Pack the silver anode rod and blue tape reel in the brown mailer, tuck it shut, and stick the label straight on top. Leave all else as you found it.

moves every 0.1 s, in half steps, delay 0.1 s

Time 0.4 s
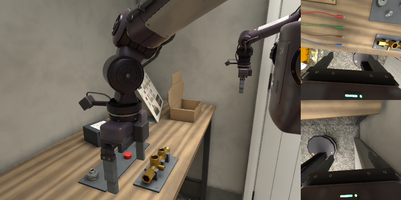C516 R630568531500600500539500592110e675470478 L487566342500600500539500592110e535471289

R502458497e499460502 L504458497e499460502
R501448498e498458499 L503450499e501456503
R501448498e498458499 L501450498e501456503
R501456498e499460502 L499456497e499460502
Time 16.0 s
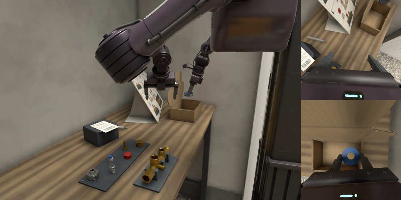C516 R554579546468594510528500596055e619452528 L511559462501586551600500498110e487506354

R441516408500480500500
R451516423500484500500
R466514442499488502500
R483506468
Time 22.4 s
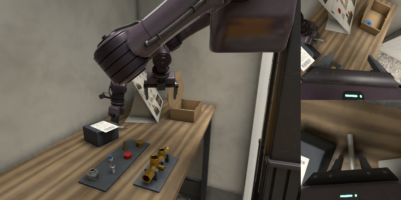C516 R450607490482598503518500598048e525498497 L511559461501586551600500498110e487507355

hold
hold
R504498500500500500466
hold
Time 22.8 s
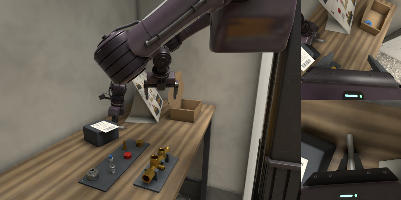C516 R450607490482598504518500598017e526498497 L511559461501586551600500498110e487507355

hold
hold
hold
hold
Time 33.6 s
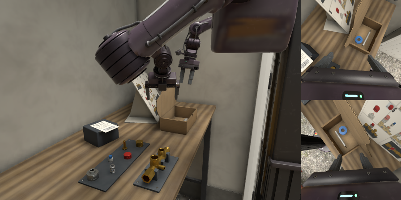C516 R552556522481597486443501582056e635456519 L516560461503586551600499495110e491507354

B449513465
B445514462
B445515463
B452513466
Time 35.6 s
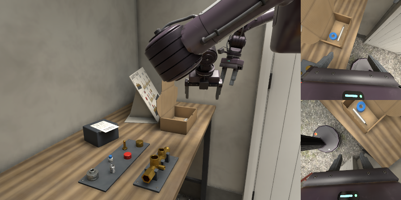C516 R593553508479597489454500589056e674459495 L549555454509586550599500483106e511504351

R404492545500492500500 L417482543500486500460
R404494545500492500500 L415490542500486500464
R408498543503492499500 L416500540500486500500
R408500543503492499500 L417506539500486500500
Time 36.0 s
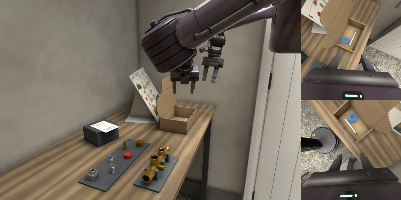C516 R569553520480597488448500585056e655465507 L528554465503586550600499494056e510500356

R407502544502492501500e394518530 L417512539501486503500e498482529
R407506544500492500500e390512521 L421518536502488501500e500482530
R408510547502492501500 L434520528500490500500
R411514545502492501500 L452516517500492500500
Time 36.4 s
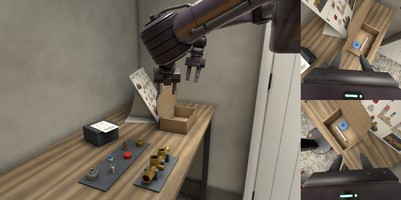C516 R551554529481597486443500582056e631468511 L513558472499586550600499502056e510497361

R428514535502494501500 L476506507
R447510525502496501500 L494500499501498503500
R475504511
R495498502
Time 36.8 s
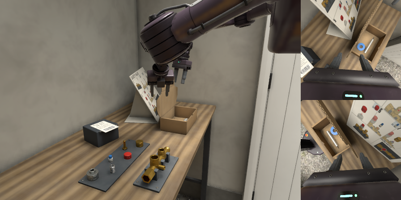C516 R538557535481597486440500580056e615470510 L510559473497586550600500504056e510497362

hold
hold
hold
hold
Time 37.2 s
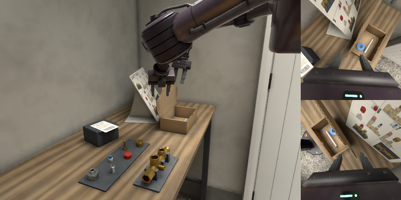C516 R539557536481597486440500580056e615470510 L510559473497586550600501504056e510497363

hold
R503498495
hold
R503498495
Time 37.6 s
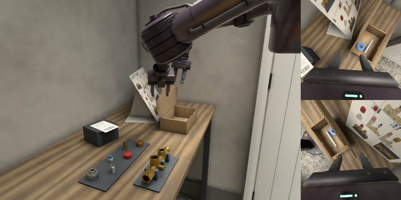C516 R539557535481597486440500580056e615470510 L510559473497586550600500504056e510497362

L502498497
hold
R498510495 L501510503
R496532491500498500500 L501528514501500498500
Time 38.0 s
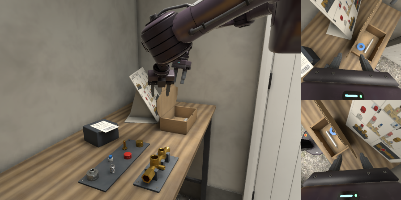C516 R538558535481597486440500580056e615471510 L510560474497586551600500504056e511497363

R492546489501498498460 L502542522501500498460
R491548491501500498460 L501544523500498500460
R496536491500500500460 L503532515500500500460
R505516491 L510514503
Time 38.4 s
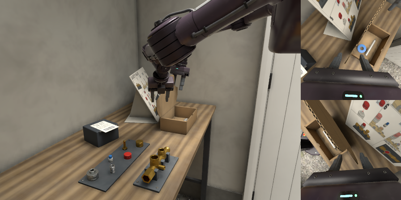C516 R537568534482597486440500580056e611475509 L510569479498586550600499505056e514499368

R509502489 L513500493
R509498489500500500460 L512498491500500500460
R507498492500500500470 L508500493500500500469
R505500496
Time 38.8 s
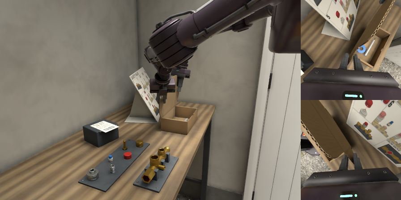C516 R538569532481597485439500580006e613476509 L513569479499586551600499504004e515500368

R504500497500506500500 L500502496500494500500
R505500498500514500500 L501502494500486500500
R505500496500520500500 L502502492499478502500
R504500493501524498500 L503502490499472502500
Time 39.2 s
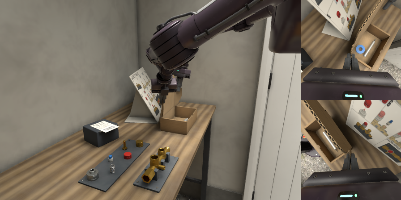C516 R538569532480597487448500585002e615476509 L513569479492586551599500515002e515502367

R504500489501528498500 L501502489498468499500
R501500487501532498500 L502502488498466499500
R499500486501530498500 L502502488498466499500
R499500486500522500500 L500502488498472499500
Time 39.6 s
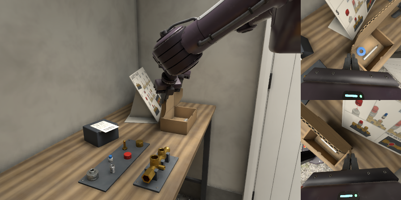C516 R537569530478597492465500594002e619477510 L514569478482586548594499535002e518505367

R498500487500518500500 L500502488500476500500
R495500488500518500500 L500502488500478500500e507502508
R495500488501516498500 L500502488498478499500
R496500486501516498500 L498502487498478499500
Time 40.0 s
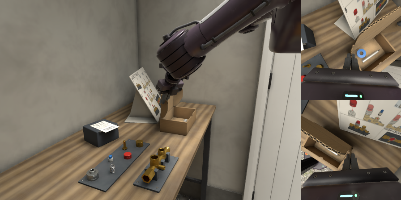C516 R536569528477597495477500597002e620478510 L514569476475586544587499550002e519506368

R494502485500516500500 L498502487498478499500
R494502485500516500500 L500502488498478499500
R493502484500514500500e487500499 L498502487498478499500
R493502484500514500500 L498502487498478499500
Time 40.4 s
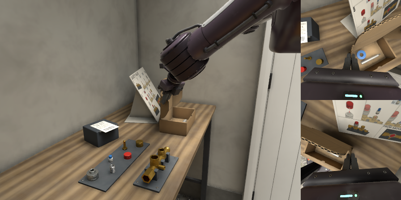C516 R535569525476597497488500599002e620478510 L514569475468586540578500563002e522509368

R491502483500514500500 L498502487498478499500
R489502483500514500500 L498502487498478499500
R489502483499514497500 L496502486498478499500
R488502480498514499500 L497502485498478499500
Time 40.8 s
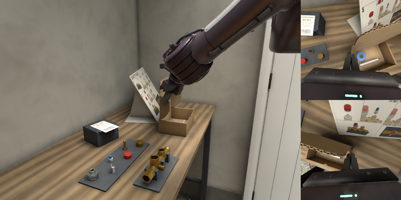C516 R533569522476597500499500600002e619478509 L514569473463586534567500574002e525511369

R489502478500514500500 L497502485500476500500
R489502478500514500500 L497502485500476500500
R488502480499514497500 L497502485498478499500
R488502480499514497500 L496502486498478499500
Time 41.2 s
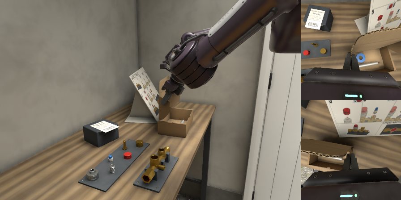C516 R530569519476597502510500599002e617479509 L513569470457586527554500584002e528514370

R488502477500512500500 L496502486500478500500
R488502477500512500500 L496502486500476500500
R488502477499512497500 L496502486499476497500
R488502477499512497500 L496502486499478497500
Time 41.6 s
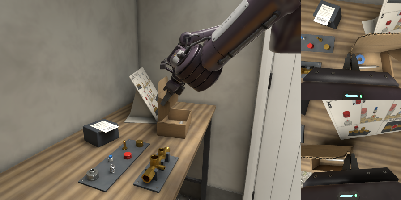C516 R527569516477597505521500598002e615481508 L513569468453586520538500592002e531516372

R486502476500512500500 L496502486500478500500
R488502477500512500500 L496502486500478500500
R491504475501508507500 L502504485502482508500
R499510472506500522500 L510508478506488522500
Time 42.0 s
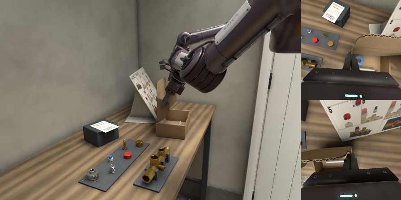C516 R525569512475596508530500596002e614482508 L512569466448585513524500597002e533517372

R509514468508494532500 L519512474509492533500
R515518469508494534500 L523516474508494534500
R515520474508494534500 L522518478508496534500
R514522476507494533500 L518520480507496536500
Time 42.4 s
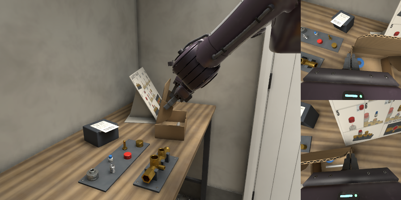C516 R527572508449585514527501596002e632483509 L517572461427567516520499598002e528513371

R512522479508494532500 L516520484508496534500
R512522482506494531500 L514522487508496532500
R513522484506496526500 L514520492505498528500
R510520485506498522500e507512495 L511518492505498524500
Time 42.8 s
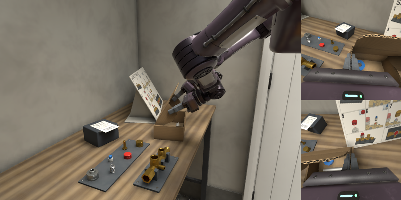C516 R530576506428567517525502597002e642485507 L520576459411543517518498598002e530509379

R507514488504498514518 L507512495503500515500
L504506497502500505500
R498504492499498497500
hold
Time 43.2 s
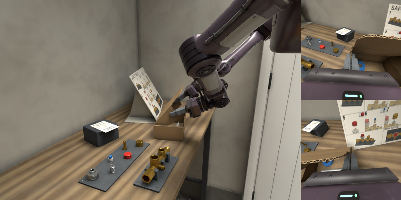C516 R531577505424563517524502597015e642486506 L521577458409538518518498598002e533509382

hold
R501496498500500500500
R512488495
R531474490
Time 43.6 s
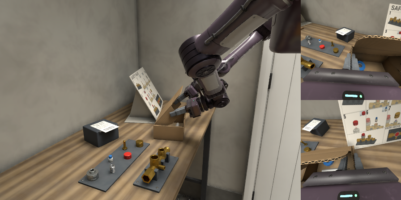C516 R532577504425563517524502597020e643485506 L521577458409538518518498598002e533509382

R545460481498500495500
R550450471498500487500
R545446461496498477500
R532454454494498469500
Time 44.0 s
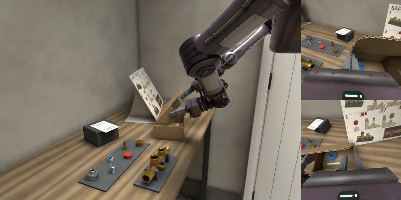C516 R543566498433573515523502597020e652476507 L521577458409538518518498598002e533509382

R522458453493498467540
R513458452493498467540
R504456452493498467540
R494454449494498465540
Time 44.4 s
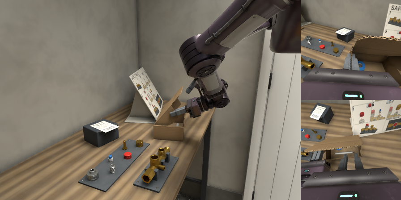C516 R545558489449586510522501597027e647474508 L521577458409538518518498598002e533509382

R485452448494498465540
R478450449494498465540e377506512
R472460459496498470538e382490506
R464480478497500480500e407484499
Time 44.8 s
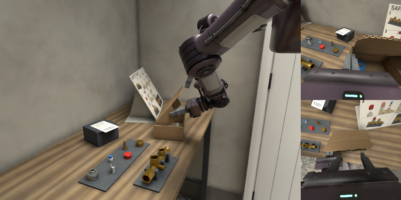C516 R540548479473596506521500598083e624475510 L521577458409538518518498598002e533509382

R469496490e443488496
R486498497
hold
hold
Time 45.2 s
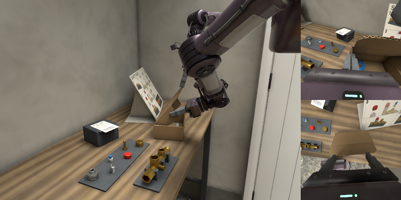C516 R537548478475597505521500598094e617474510 L521577458409538518518498598002e533509382

hold
R494518499
R493536501
R504534497
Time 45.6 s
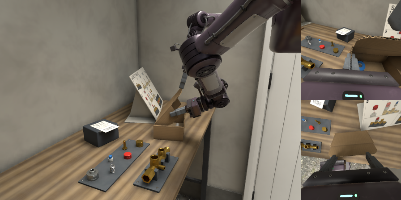C516 R536552479475597505521500598094e617475510 L521577458409538518518498598002e533509382

R514522496 L500500496499500497518
R511514497500500500500 L502500497
hold
hold
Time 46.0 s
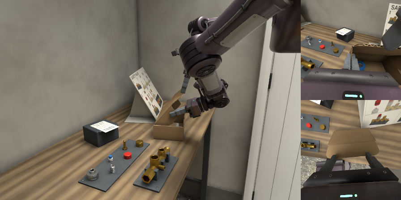C516 R538555478475597505520500598094e618476510 L521577458409538518518498598002e533509382

R499502497
hold
L504500497
L527502492
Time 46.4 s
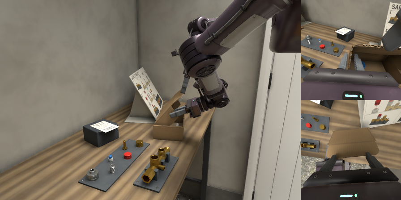C516 R538555478475597505521500598094e618476510 L521578458410539518518498598020e533509382

L550504484
L557506476502506492500
L545504468505512482500
L520502463505516475500
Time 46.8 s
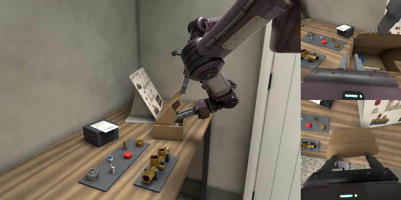C516 R538555478475597505521500598094e618476510 L532579454413544522522495597020e532511379

R499500497 L502500464507518472500
L491498467507518472500
L487498470505518471500
L478496474505518471500
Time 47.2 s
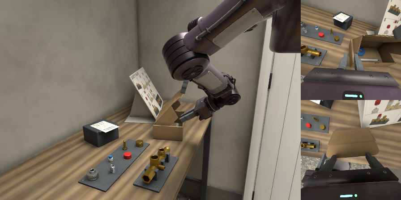C516 R538555478475597505521500598094e618476510 L531579447429561535533485593020e518507366

L467492482507518472500
L445484499506518473500e448448446
L424480513505516475500
L413478520504514477500
